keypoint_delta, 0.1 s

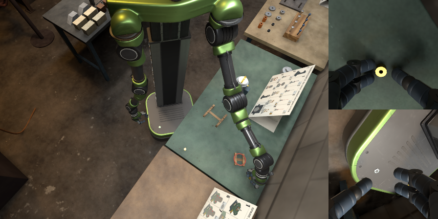R -203 1639 627, 52 84 13, 44 -40 81, 29, tips 0 -24 145, 12 23 147, -12 23 146. L 509 1284 93, 0 100 0, 15 0 -99, 22, tips 0 20 145, 12 -19 146, -12 -19 147. Base. Camera 2042, -2 92 40, 100 2 0

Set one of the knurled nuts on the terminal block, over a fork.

R500500500502498504498502496i500500500m500500500 L500501500500500508502500493t500496500i500504500m500505500 B500500500
